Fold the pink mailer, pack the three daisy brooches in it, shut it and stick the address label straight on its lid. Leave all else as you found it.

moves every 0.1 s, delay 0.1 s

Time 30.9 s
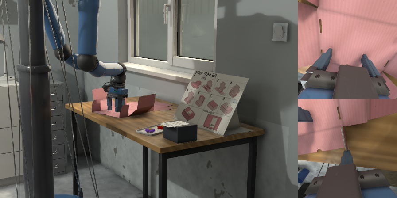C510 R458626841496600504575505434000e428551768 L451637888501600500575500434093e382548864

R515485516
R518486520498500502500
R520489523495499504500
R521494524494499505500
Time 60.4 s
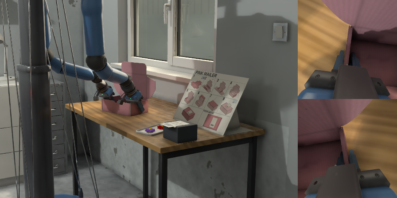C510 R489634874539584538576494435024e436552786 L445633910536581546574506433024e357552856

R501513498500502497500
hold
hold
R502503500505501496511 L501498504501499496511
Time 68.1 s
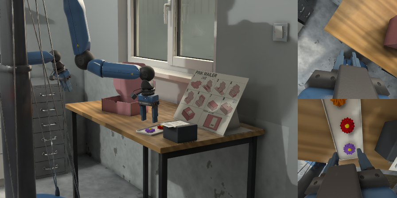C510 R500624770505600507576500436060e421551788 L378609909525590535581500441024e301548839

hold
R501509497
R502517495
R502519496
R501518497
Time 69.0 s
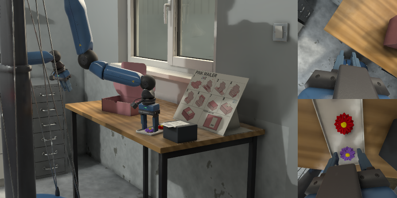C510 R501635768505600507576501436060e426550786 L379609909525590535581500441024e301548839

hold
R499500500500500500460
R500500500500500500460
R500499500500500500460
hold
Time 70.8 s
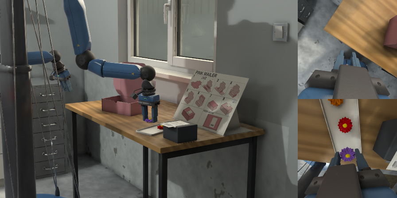C510 R501623768505600507576500436048e423551787 L379609909525590535581500441024e301548839

R493474523
R488484539
R485492548
R485496550
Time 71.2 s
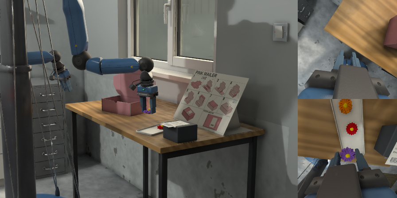C510 R498613780506600506576500435048e414552791 L378609909525590536581500441024e301548839

R485497550
R485498550
R485498549
R485498550
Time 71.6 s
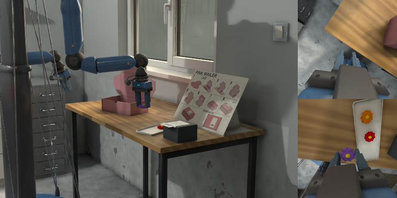C510 R492612799506600506576500435048e409552791 L378609909525590535581500441024e301548839

R485497550
R485498550
R485498550
R485498550
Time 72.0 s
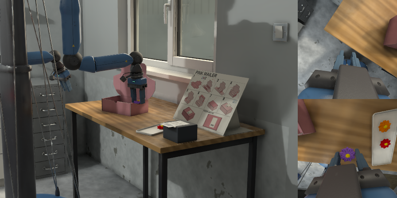C510 R484611824506600506576499435048e407552791 L378609909525590535581500441024e301548839

R486498551
R487499551
R488499551
R488500551
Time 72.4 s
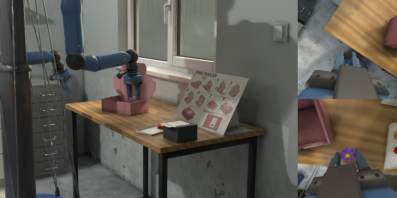C510 R479610843506600506576500435048e411552793 L378609909525590535581500441024e301548839

R489500551
R489500551
R490500552
R490500552
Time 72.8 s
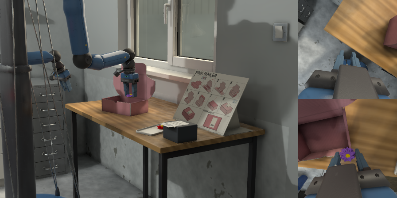C510 R474610865506600506576500435048e418551801 L378609909525590535581500441024e301548839

R489501551
R490503548
R492513538
R495526525
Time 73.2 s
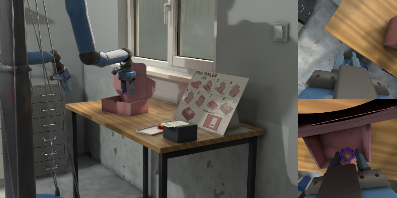C510 R469611889506600506576500436048e425547818 L378609909525590535581500441024e301548839

R497535512
R499537503
R500533499
R501526499
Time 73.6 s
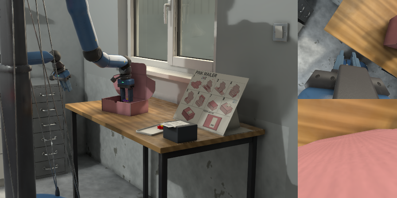C510 R468627894505600506576500436048e427544824 L378609909525590535581500441024e301548839

R500521500
R500517500500500500511
R500510500
R500503500
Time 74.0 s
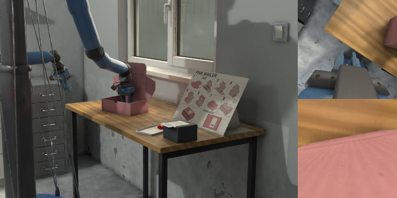C510 R468636894505600506576500436048e429542827 L378609909525590535581500441024e301548839

hold
hold
hold
R500487500
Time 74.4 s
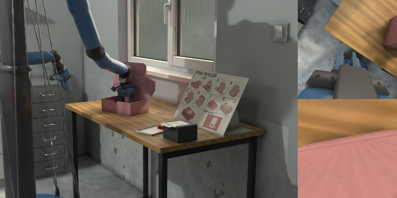C510 R468636894505600507576500436059e429542827 L378609909525590535581500441024e301548839

R500473500
R500461500
R501455497
R504456488
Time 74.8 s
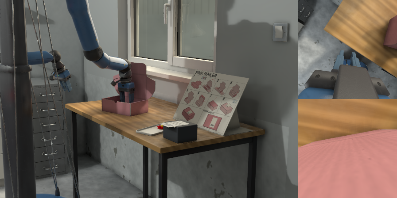C510 R468625894505600507576500436059e427545823 L379609909525590535581500441024e301548839

R508464477
R513479464
R517493455
R518499450
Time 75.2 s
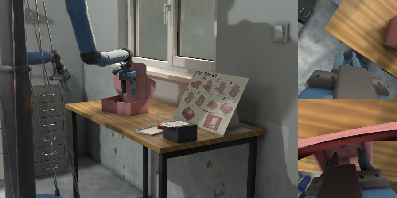C510 R472610882505600507577500436059e423549811 L378609909525590535581500441024e301548839

R518500449
R518500450
R518500451
R519501451
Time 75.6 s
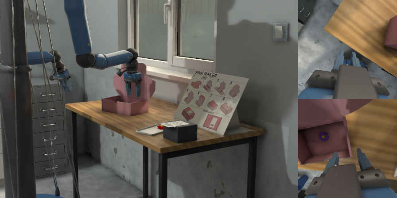C510 R479610863505600507577501436059e420551802 L379609909525590535581500441024e301548839

R520501451
R520502451
R522503452
R523504452
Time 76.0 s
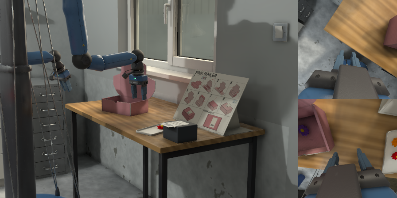C510 R489610839505600507577501436059e416552795 L378609909525590535581500441024e301548839

R523503452
R523503452
R524504452
R524504452
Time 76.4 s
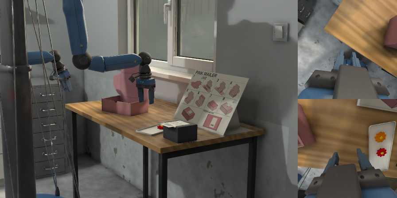C510 R498612820505600507577501436059e418552794 L378609909525590535581500441024e301548839

R523504452
R523504452
R524504453
R522508456
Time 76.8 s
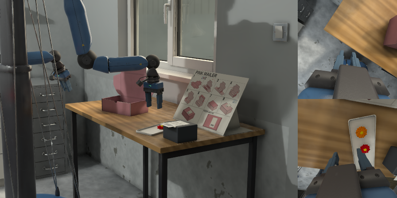C510 R508614800505600507577501436059e425551792 L378609909525590535581500441024e301548839

R519514461
R511520476
R504522491
R501514499
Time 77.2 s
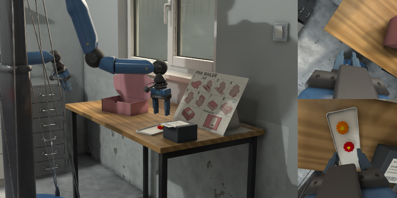C510 R516620784505600507577501436059e434549789 L379609909525590535581500441024e301548839

R500504500
hold
hold
R500510500
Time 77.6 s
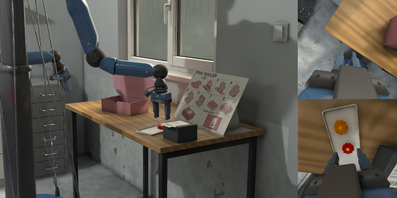C510 R516623783505600507576500436059e435548788 L378609909525590535581500441024e301548839

R500519500
R500521500
R501518499
R500516499
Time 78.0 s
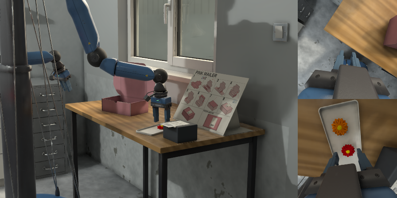C510 R516630783505600507576501436059e437548788 L378609909525590535581500441024e301548839

R499514500
R500509500
hold
hold
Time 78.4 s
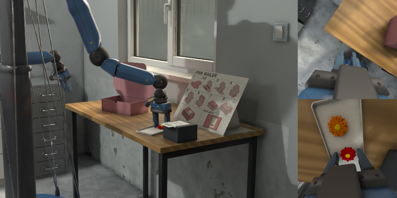C510 R516636783505600507576500436059e440547788 L378609909525590535581500441024e301548839

R499499500500500500460
R499499500500500500460
R500500500500500500460
hold
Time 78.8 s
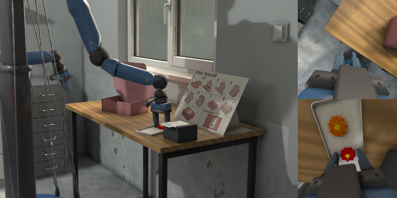C510 R516636783505600507576500436051e439547788 L378609909525590535581500441024e301548839

R500500500500500500490
R500500500500500500490
R500498500500500500490
R500490500
R500481500
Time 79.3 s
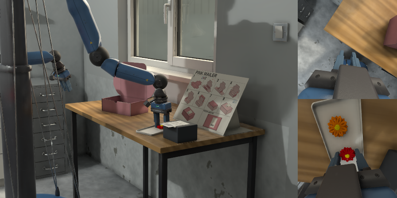C510 R516634783505600507576500436048e438547788 L379609909525590535581500441024e301548839

R500473500
R499471500
R500481500
hold
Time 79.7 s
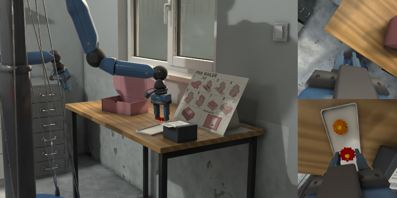C510 R516624783506600507576500436048e435548788 L378609909525590535581500441024e301548839

R500500500
hold
R500497501
R498484503
